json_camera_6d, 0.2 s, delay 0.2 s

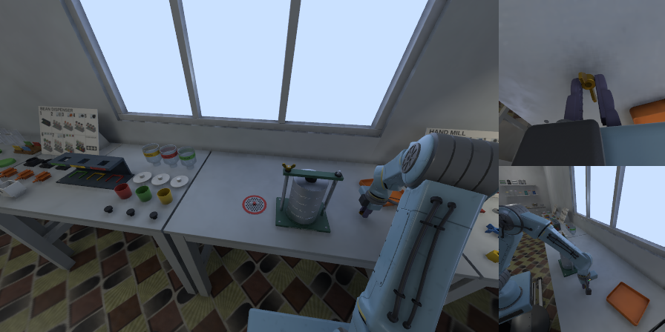R 470 195 688, -1 80 60, 14 -59 80, 16. Camera 600, 0 -80 -60
{"arm": {"position": [0.470, 0.195, 0.688], "rotation": [-0.990, -0.091, 0.109, 0.142, -0.589, 0.795], "gripper": 0.016}}

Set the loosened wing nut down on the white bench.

{"arm": {"position": [0.471, 0.210, 0.699], "rotation": [-0.988, -0.099, 0.116, 0.152, -0.589, 0.794], "gripper": 0.000}}
